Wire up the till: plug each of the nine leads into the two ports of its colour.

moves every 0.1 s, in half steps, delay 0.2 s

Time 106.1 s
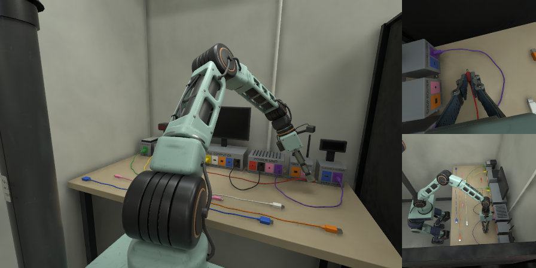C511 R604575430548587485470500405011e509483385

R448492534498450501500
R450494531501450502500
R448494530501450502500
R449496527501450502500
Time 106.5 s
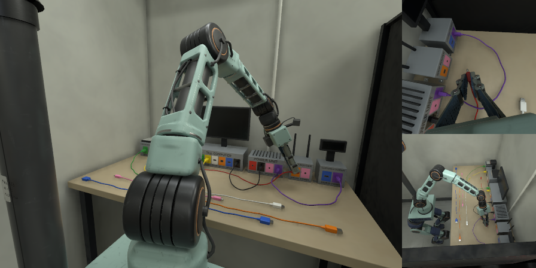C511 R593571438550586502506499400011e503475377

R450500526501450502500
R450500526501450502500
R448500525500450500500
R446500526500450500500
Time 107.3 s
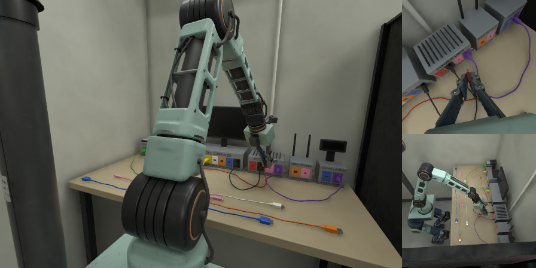C511 R570570450534587536573500431011e506465360

R465536543501466502500
R483540544501478502500
R498528537500488500500
R503512525
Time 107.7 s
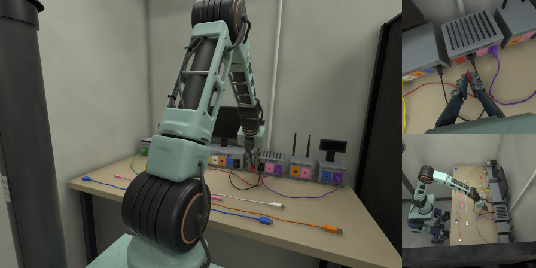C511 R560575459521587545590500457011e512467360

R502502513
R502502504
hold
hold
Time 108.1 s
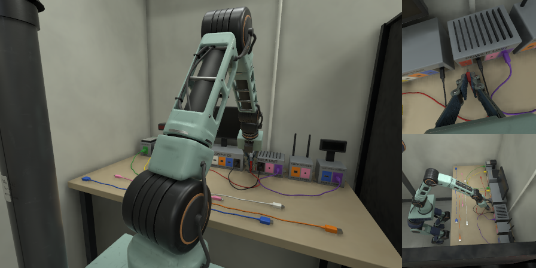C511 R560579464519587546593500462011e515470365

R503498505
R505498511
R509500518
R509500522500502500500
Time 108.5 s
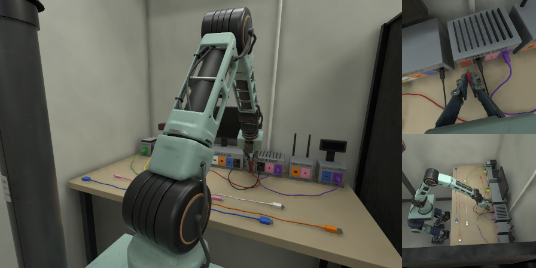C511 R560579465519587546592500462011e515471365

R508500521
R508498516502500499500
R508498516
R510498520504500498500
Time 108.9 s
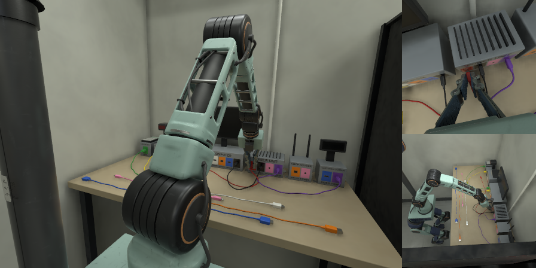C511 R562579469519587545592500461011e516473368

R510496524505500497500
R510496526507500497500
R509496522
hold
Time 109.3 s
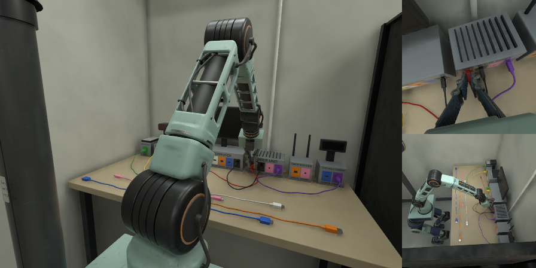C511 R562579471519587545592500462011e517474370

hold
R507496514505500497500
R503498505504500498500
R500498500
R501498497502500499500
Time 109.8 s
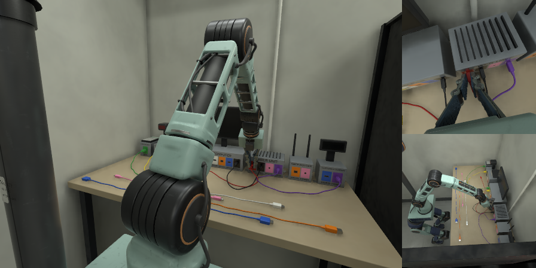C511 R562579471519587546592500462011e517474370

R500498496
hold
hold
R499498498498502501510
R500498500498502501508
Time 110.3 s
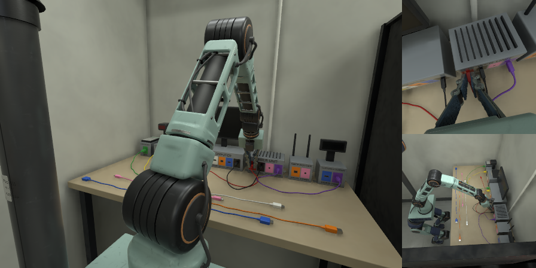C511 R562579470519586547592500462011e517473369

R501500502500500500500
hold
hold
hold
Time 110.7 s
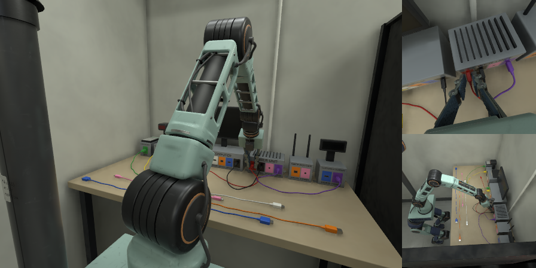C511 R562579470519587546592500461019e517473369

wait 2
R497488495
R493474490500498500500
R477456485500494500500
R456450483500486500500
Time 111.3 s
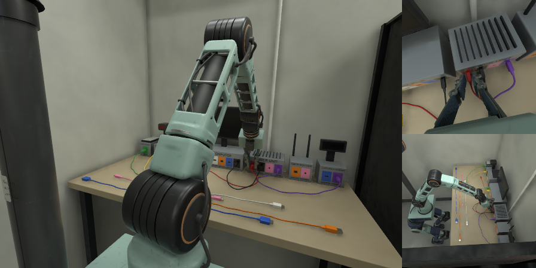C511 R562578470519587546592500461019e517473369

R430464489500474500500
R411486499498464501500
R408500507498458501500
R412500511500454500500
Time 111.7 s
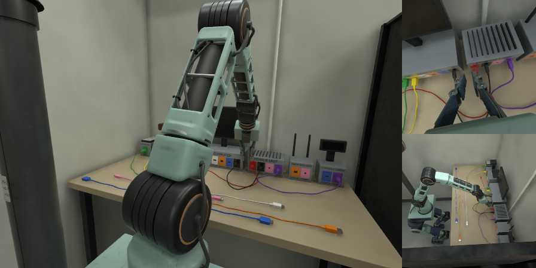C511 R553569467514586548596500472019e513468361

R416500514501452502500
R421500520501452502500e533512504
R424502526500452500500e537520513
R427502529498452501500e535526523
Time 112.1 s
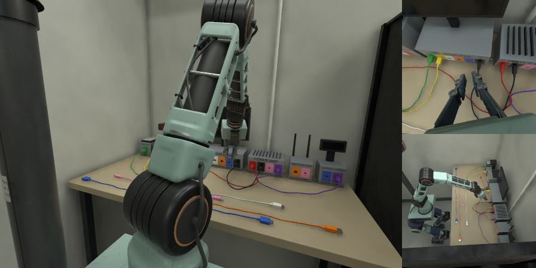C511 R533569469498587550600499504019e515467359

R428502530499450503500e533530531
R432502533501450502500e532534538
R430502534501452502500e528538544
R429502537500452500500
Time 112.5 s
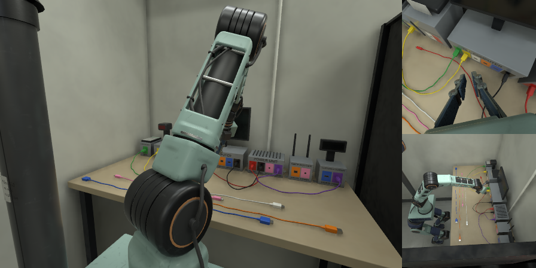C511 R519569474483587546593500536019e522472363

R429502537500452500500
R427502538500452500500
R423500539501454502500
R419500539501454502500
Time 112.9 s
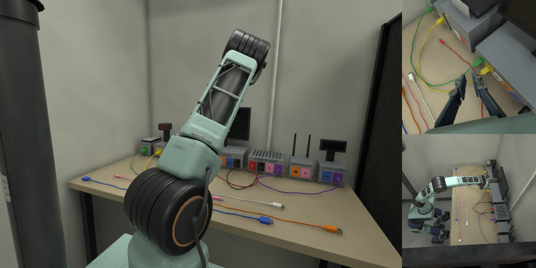C511 R502569483465587535571500570019e527481374

R417502540500456500500
R417502540500460500500
R423502537502468499500
R436500533503476501500
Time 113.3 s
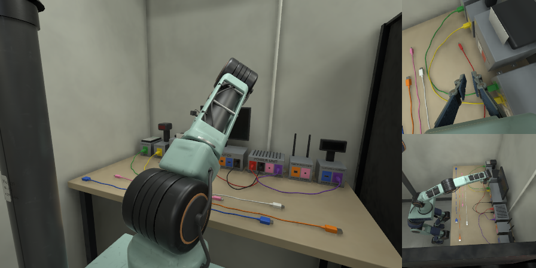C511 R485569491455587521543500590019e523495390

R456498524501486502500
R472500516500492500500
hold
R496500502
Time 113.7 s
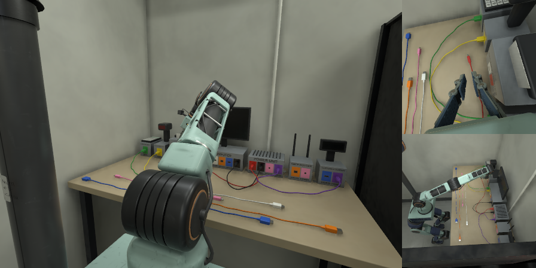C511 R471570498452587512525501597019e513507402

hold
hold
R500498500 B500501500
B500505500
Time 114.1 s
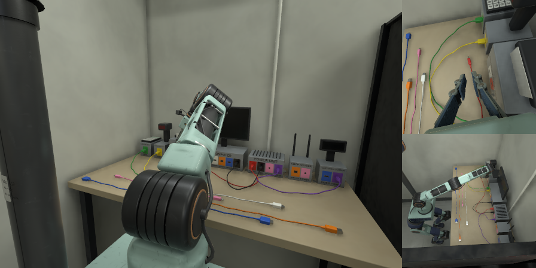C511 R470570499452587511523500597019e511509403

B500513500
B500521500
B500527500
B500527500
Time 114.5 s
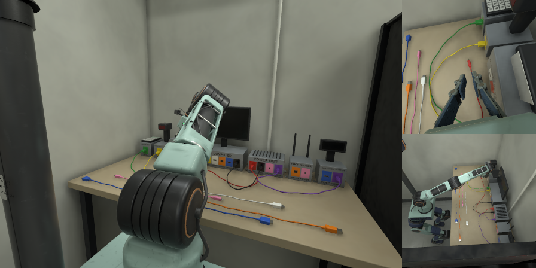C511 R467569500451587512523500597019e509509404

B500523500
B500515500
B500506500
hold
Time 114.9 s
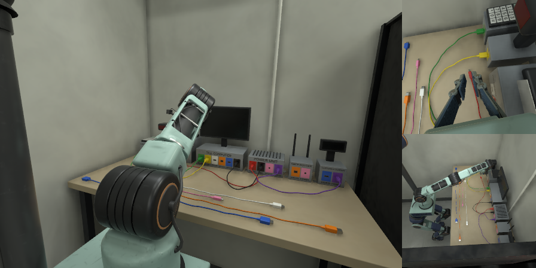C511 R456569504452587512523500597019e499509408

hold
hold
hold
hold
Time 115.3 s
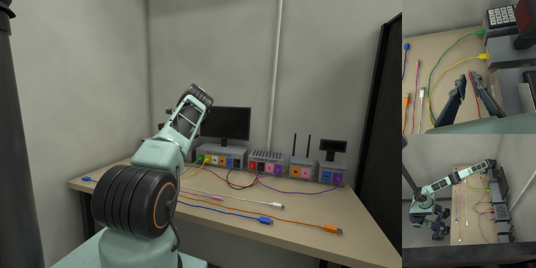C511 R456569504452587512523500597019e497509409

R498512501500500500503
R496524500
R494538501
R494546501500502500500
R494550501
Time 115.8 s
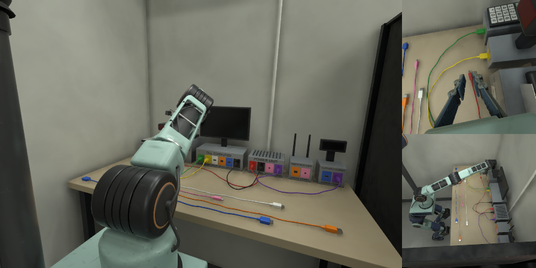C511 R455572505452587511523500597022e498509409

R493550499
R494542501
R495532503
R496522500
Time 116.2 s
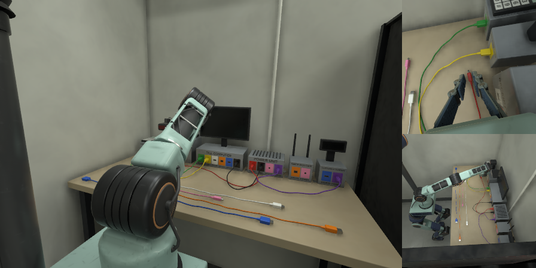C511 R454582505452587512524500597022e499512410

R496514500
R500506500
R500504500
hold
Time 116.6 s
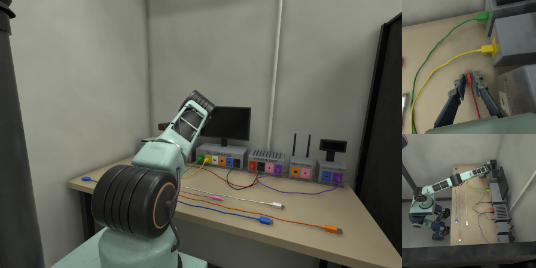C511 R453587505452587512524500597022e499513410

hold
R503502501500500500490
R504500500500500500490
R504500500500500500490
R502498499500500500486
hold
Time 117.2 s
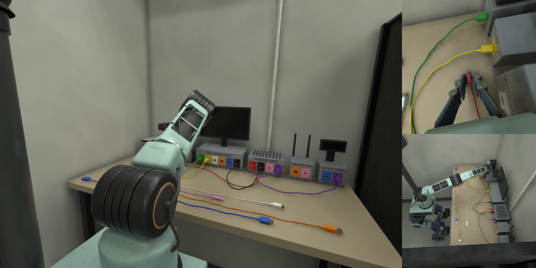C511 R453587505452587512524500597014e499513410

hold
hold
R500488500
R500474500500502500500
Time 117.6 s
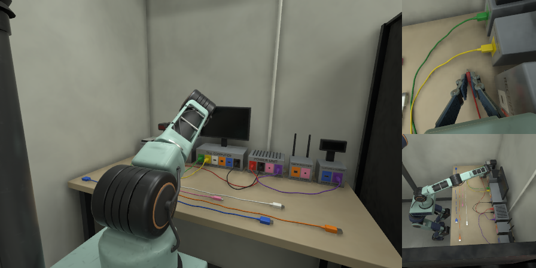C511 R454587505452587512524500597011e499513410

R501460497500512500500
R503456496500526500500
R509458491500538500500
R513468489500546500500
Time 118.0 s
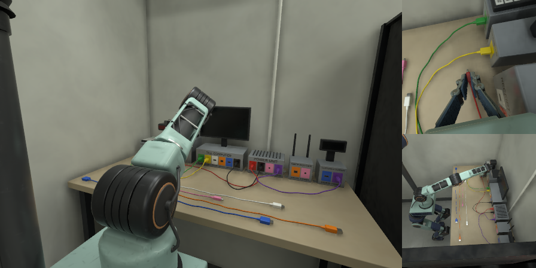C511 R453582505452587514528500596011e499509409

R518476487500550500500
R519480484500550500500
R519486484500550500500
R520490486500552500500
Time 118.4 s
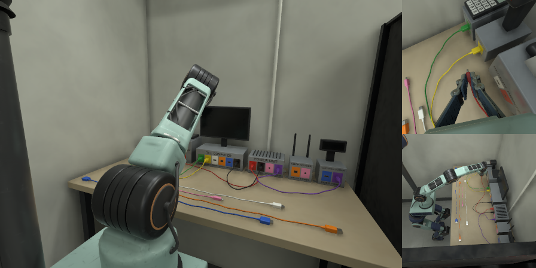C511 R456575503459587529558500582011e501493398

R518492487499550498500
R520494486499550498500
R518496487500550500500
R519496489500552500500
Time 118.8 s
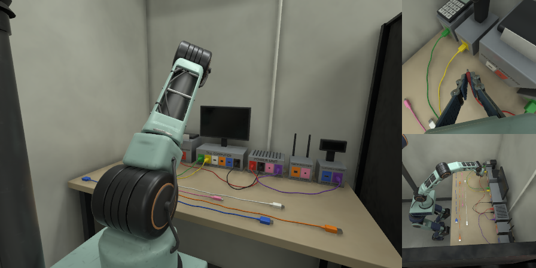C511 R460573499473586542584500554011e494481389

R521496488499552498500
R519498489499550498500
R522502491500550500500
R524506495500552500500
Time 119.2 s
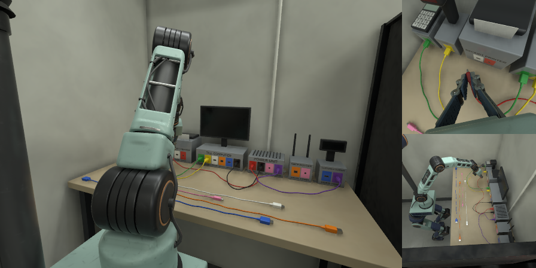C511 R464572497490587549598500519011e482474383

R522514500500552500500
R521522506499548498500
R521526512499538498500
R519526517502526499500
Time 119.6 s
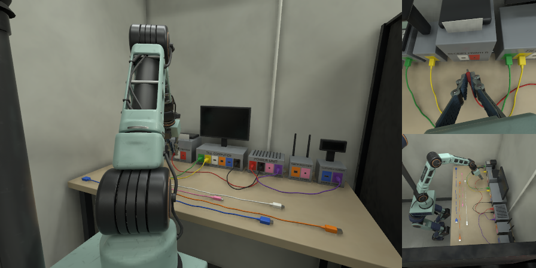C511 R469573495509587549598500482011e469474382

R517520521502514499500
R513510518
R508502512
hold
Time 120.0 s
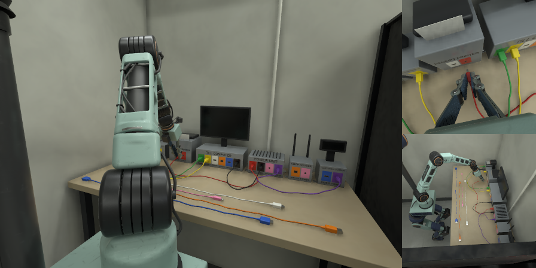C511 R473579499520587546592500462011e462479388

hold
hold
R502500504
R503502510
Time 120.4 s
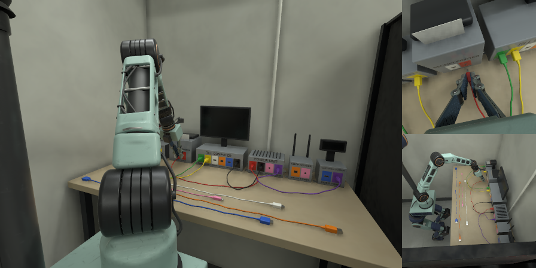C511 R474579500520586546592500461011e463480389

R504502518
R506500522501498502500
R508498521
R508500516
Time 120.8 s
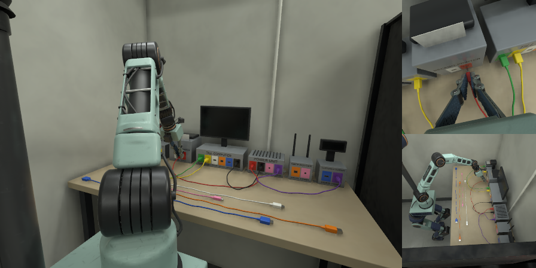C511 R475579503520587546592500461011e463481391

R508500516502500499500
R510498520504500498500
R510494522505500497500
R514494524
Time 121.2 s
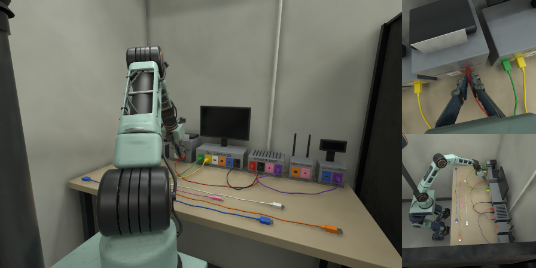C511 R476579505519587546592500462011e465483393

hold
R511494517
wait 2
R508496512
R503496505504500500500
R501496502
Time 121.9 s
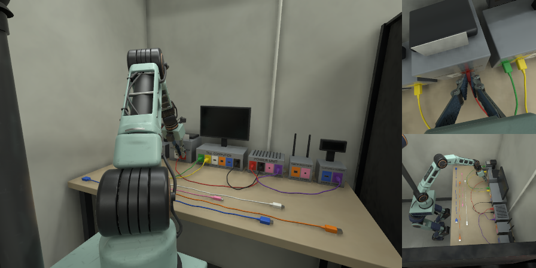C511 R476579507519587545592500462011e465484394

R499496498502500499500
R499496498
hold
hold
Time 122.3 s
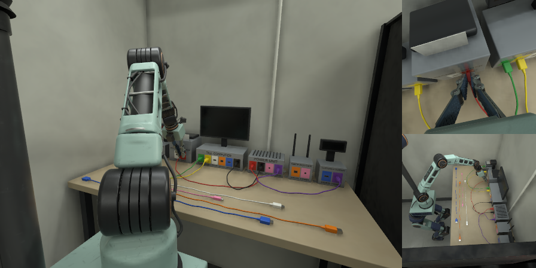C511 R476579507519587546592500462011e465483394

R499496498500500500510
R500496500500500500508
R500500500
hold
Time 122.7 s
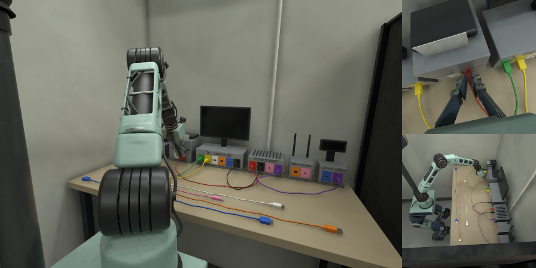C511 R476579506519587546592500462018e465483393

hold
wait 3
R497488495
R495474489500498500500
R489458472500490500500
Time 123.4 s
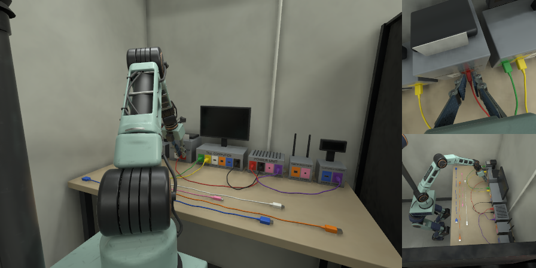C511 R476579507519587546592500462019e465483393

R482452458500478500500
R473462444500466500500
R468482438500456500500
R468496438498450501500
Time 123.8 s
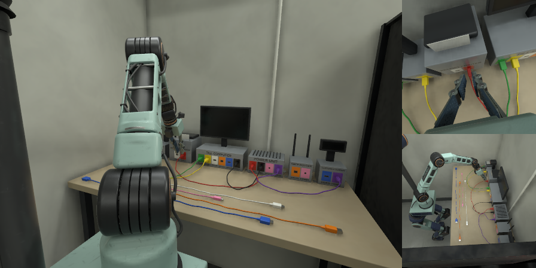C511 R474571501516586548595500469019e467477386

R472498442498448501500
R474500446498448501500
R473502449498448501500
R474502450498448501500
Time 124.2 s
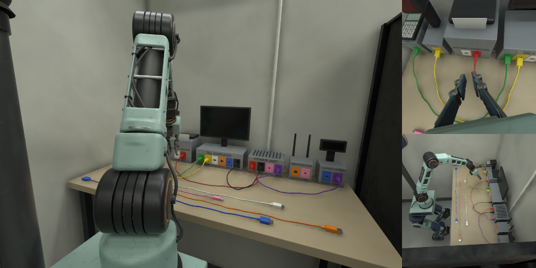C511 R467569488498586550600499504019e476468375

R475504452498448501500
R475504452498448501500
R475504452498448501500
R474506450499448503500
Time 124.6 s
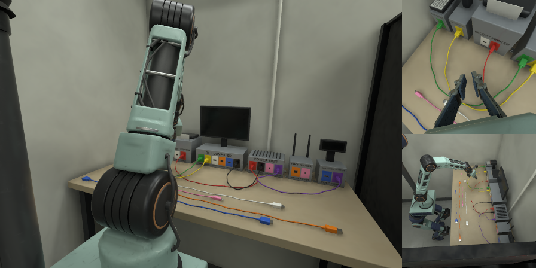C511 R462569477480587546591499542019e487466368

R473510449499448503500
R472514447498448501500
R470518448498452501500
R472522451498460501500
